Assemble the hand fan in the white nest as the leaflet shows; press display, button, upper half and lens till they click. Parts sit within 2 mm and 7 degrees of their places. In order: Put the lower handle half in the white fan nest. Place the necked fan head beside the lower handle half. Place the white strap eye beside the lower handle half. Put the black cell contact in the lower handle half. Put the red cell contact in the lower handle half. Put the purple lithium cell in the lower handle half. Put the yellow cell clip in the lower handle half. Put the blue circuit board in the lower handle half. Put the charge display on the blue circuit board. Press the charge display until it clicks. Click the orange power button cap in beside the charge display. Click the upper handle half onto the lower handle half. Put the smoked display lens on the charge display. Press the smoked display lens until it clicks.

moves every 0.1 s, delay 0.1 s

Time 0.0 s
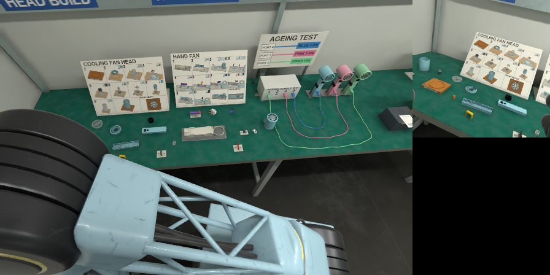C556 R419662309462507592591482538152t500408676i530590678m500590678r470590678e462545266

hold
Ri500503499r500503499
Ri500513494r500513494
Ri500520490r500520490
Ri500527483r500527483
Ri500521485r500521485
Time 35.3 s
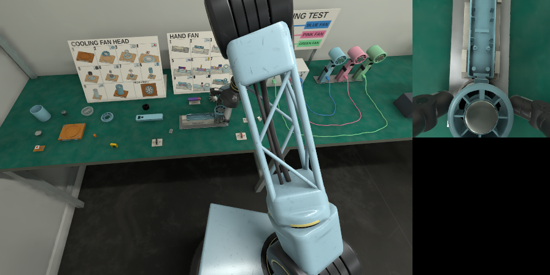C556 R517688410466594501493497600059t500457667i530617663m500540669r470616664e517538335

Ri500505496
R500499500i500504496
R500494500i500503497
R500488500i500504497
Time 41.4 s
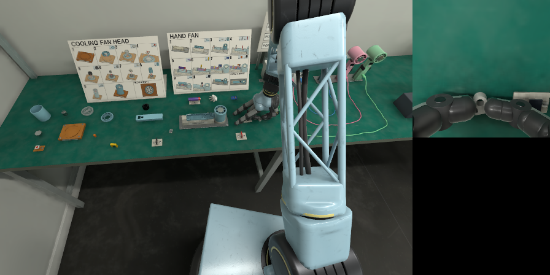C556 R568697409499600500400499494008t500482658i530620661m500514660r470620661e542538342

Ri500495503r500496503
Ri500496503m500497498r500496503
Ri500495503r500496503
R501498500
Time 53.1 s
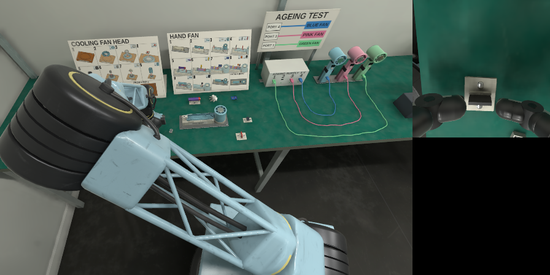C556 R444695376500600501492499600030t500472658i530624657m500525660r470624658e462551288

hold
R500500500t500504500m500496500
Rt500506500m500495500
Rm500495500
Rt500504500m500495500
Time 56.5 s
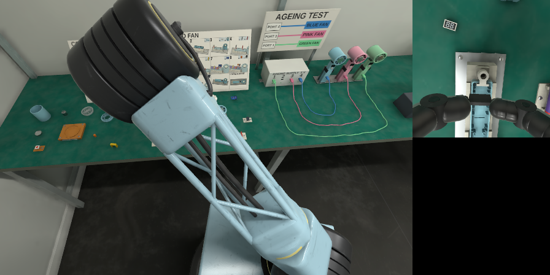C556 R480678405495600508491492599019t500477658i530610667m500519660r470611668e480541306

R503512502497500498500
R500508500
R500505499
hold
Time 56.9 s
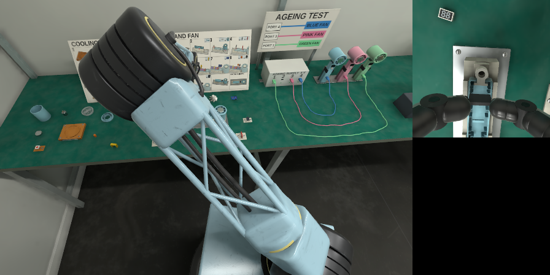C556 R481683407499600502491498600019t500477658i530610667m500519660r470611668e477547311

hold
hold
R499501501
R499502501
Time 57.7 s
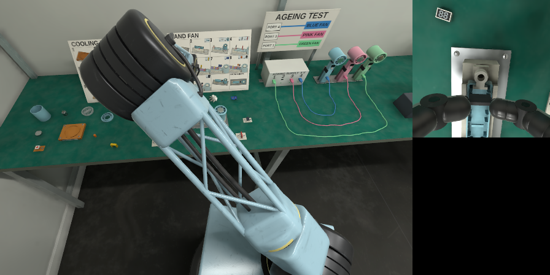C556 R481685407499600502491498600019t500477658i530610667m500519660r470611668e477548312

R501504500
R501504500
R500503500
R500503500
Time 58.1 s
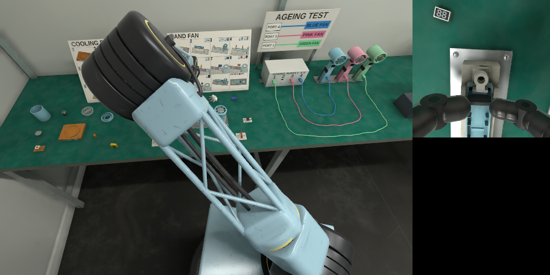C556 R481687407499600502491498600019t500477658i530610667m500519660r470611668e477549313

R500502500
hold
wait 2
Rt500501500m500499500
Rt500499500m500499500
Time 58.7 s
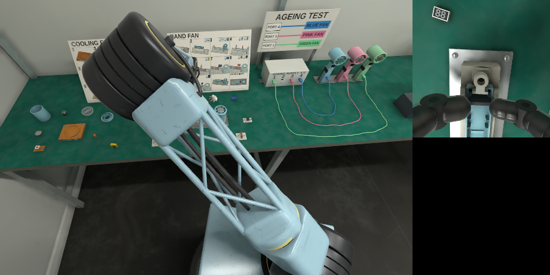C556 R481688407499600502491498600019t500477658i530610667m500519660r470611668e477549313

Rm500501500
hold
Rt500498500i500501499m500502500r500501499
Rt500497500i500507495m500505500r500507495
Rt500498500i500509494r500510492
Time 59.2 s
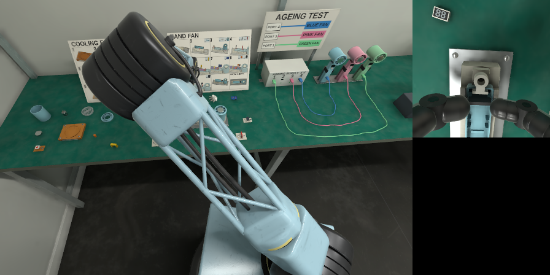C556 R481688407499600502491498600021t500476658i530610667m500520660r470611668e477549313

Ri500510493r500510492
Ri500507495r500507494
Ri500505496
Rr500503498
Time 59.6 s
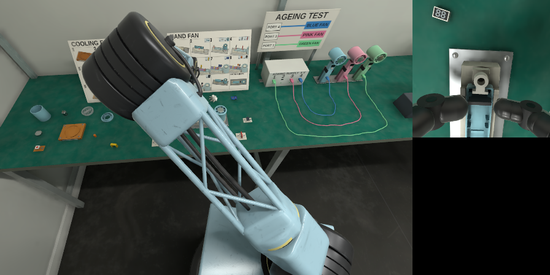C556 R481688407499600502491498600027t500474658i530622659m500524660r470622659e477549313

hold
Ri500501499
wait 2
R500495499t500499500m500502500
R501488499501500501500
R503481498505500503500
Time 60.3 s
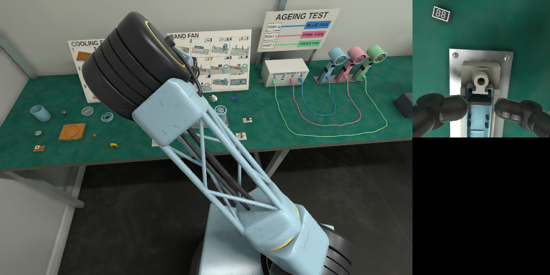C556 R481688407499600502491498600028t500473658i530625657m500525660r470625657e477549313

R507477497509500504500t500499500e514474480
R516475493513501505500e519467474
R525475489514501506500e528462473
R537481485514500506500e540458479
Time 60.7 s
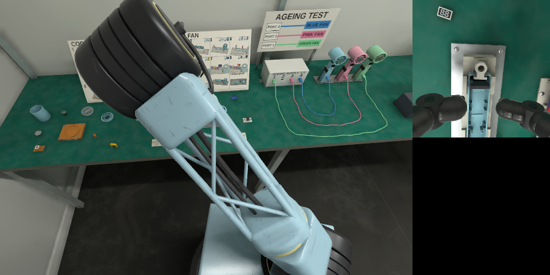C556 R484679406494599513492487599030t500473658i530625657m500526660r470625657e482539306

R546489483514500505500e552459488
R552496481510501502500e552466494
R556498480505501499500e543475497
R556499480501501497500e533483498
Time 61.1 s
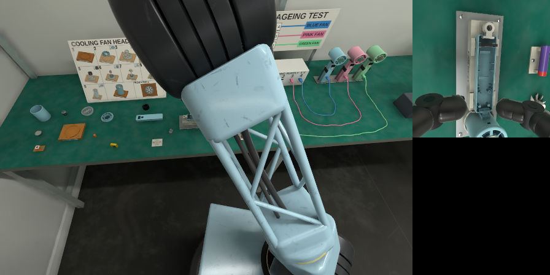C556 R501673400488594531494468595031t500472658i530625657m500526660r470625657e501523300

R556500481500501497500e528486499
R556502481498501496500
R556504481494501495500
R550510483491501495500
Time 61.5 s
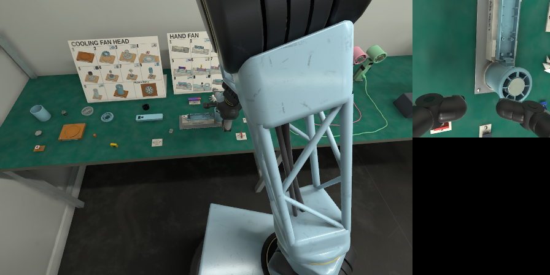C556 R523673392492594532494467594031t500472658i530625657m500526660r470625657e514517300

R543519486490501495500e491513521
R531526490491501496500e486519527
R518528494492501497500
R508524498494501498500
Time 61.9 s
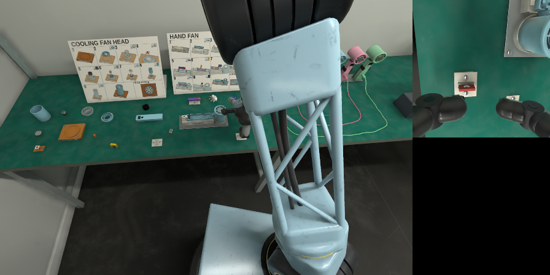C556 R541680385497598521493479598031t500472658i530625657m500526660r470625657e514520307

R503518500497500499500
R501511500
R500505499
hold
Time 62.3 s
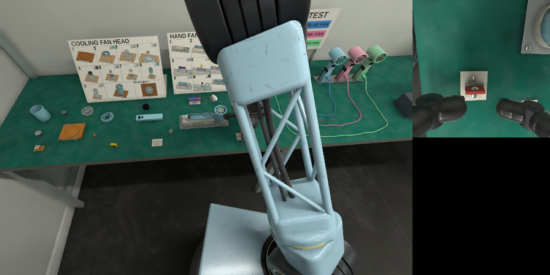C557 R543688385499599515493485599031t500472658i530625657m500526660r470625657e511525314

hold
hold
R501502500
R502506500500499500500
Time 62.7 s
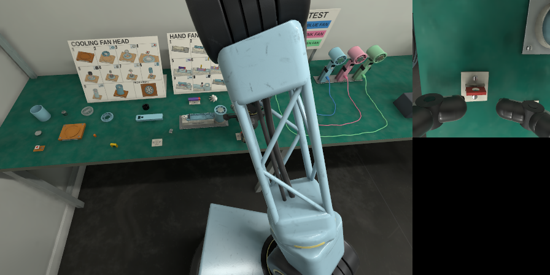C556 R543688385499599516493484599031t500472658i530625657m500526660r470625657e511525315

R502510500
R502512499499499500500
R500512499
R500510500500499500500
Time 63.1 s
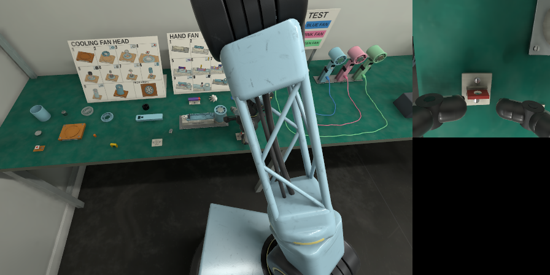C556 R544692384499599515492485599031t500472658i530625657m500526660r470625657e512527318

R500506500
R500504500
hold
hold
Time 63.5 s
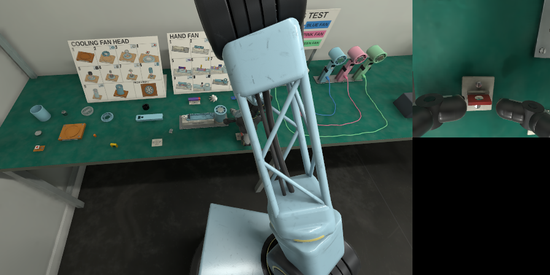C556 R544695384499599515491485598031t500472658i530625657m500526660r470625657e513528321

hold
Rt500504500m500496500
Rt500505500m500495500
Rt500505500m500495500
Rm500495500
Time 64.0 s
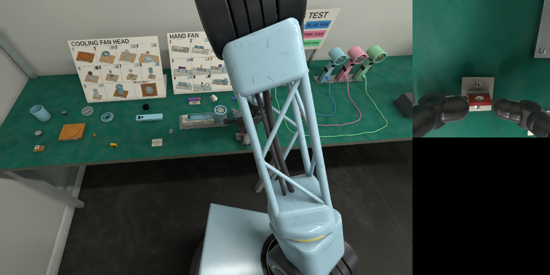C556 R544695384499599515491485598024t500476658i530625657m500522660r470625657e513528321

Rt500503500m500495500
Rt500498499m500499499
Rt500500499i500496503m500497498r500498502
Ri500493506r500495504
Rt500502499i500492506m500497499r500494505
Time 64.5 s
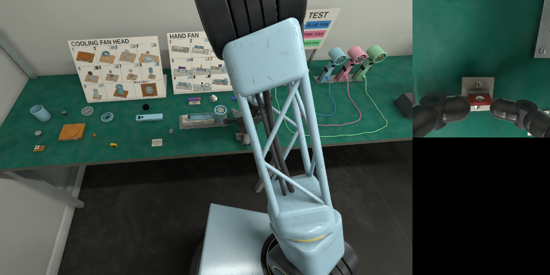C556 R544695384499599515491485598020t500476658i530622659m500519660r470624658e513528321

Ri500493506r500495504
Ri500493505r500494505
Rr500494504
hold
